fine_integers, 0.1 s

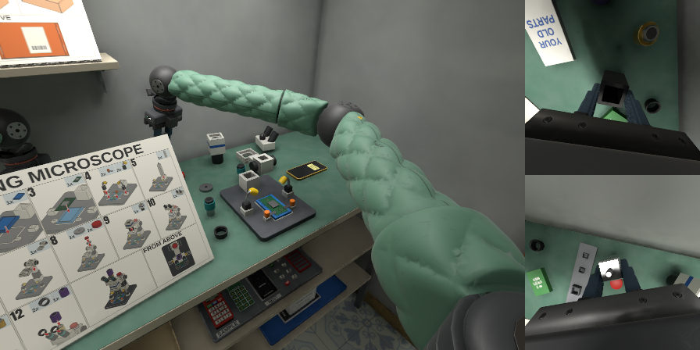R 980 -224 950, 31 14 -94, 42 -91 0, 30. L 903 118 880, 0 0 -100, 84 -54 0, 43. Base. Camera 140 -52 1295, 70 -49 -52, -57 -82 1
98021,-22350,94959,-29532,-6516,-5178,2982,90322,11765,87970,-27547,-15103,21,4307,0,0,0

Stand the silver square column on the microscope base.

97956,-22376,95366,-29548,-6517,-5128,2087,90335,11759,87975,-27556,-15110,-3,3494,1,3,4
